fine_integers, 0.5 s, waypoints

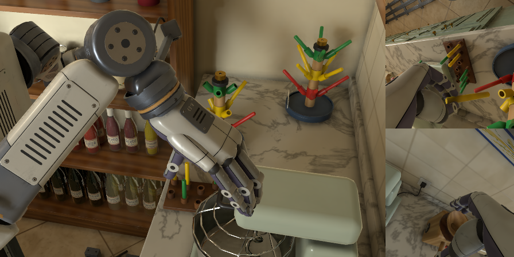R 617 -87 556, 0 0 -100, 100 0 0, 96, tips 15 -12 123, 21 106 124, 4 106 125, -13 107 122, -28 104 102. L 340 469 268, 86 21 -47, 19 72 67, 6, tips 15 -36 124, 24 -57 125, 6 -56 125, -10 -42 56, -22 -42 51. Base. Camera 740 -461 969, -28 72 -63, 93 36 -1
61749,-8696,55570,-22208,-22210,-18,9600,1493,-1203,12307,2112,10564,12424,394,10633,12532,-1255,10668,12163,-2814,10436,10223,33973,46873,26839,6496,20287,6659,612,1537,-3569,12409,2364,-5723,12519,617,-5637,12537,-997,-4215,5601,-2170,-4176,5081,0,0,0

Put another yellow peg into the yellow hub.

61883,-8654,55507,-22215,-22212,2,9600,1492,-1200,12307,2112,10562,12425,393,10631,12533,-1256,10666,12164,-2814,10435,10224,33926,48212,25788,6619,20197,6886,0,1627,-4664,12054,2269,-5213,12343,585,-5058,12293,-1046,-4165,5615,-2129,-4177,5074,-8,-6,-3
